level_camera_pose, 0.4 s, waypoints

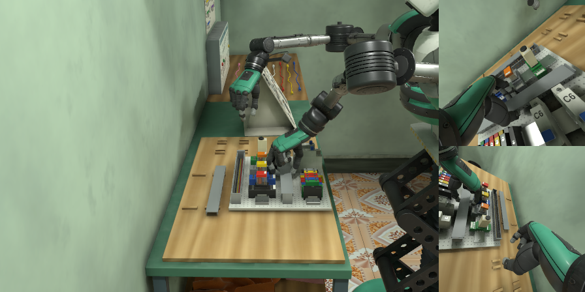R 66 513 1514, 0 100 0, -61 0 -79, 23, tips 15 20 124, 15 74 125, 6 43 74, -10 40 66, -21 39 59. L 157 610 1303, -2 100 0, 100 2 -9, 26, tips 15 -26 124, 23 -66 125, 6 -67 125, -10 -43 56, -22 -42 51. Base. Camera 664, -2 38 93, 100 5 0
R517628629500600500439500421023t500500500i500500500m500500500r500500500l500500500 L539653576498600500600502491026t500500500i500500500m500500500r500500500l500500500 B500500500

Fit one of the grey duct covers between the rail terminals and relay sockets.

R517628629500600500439500421026t500497501i500505501m500500505r500500499 L539654576498600500600502491011t502479494i499511497m500510496r500501500
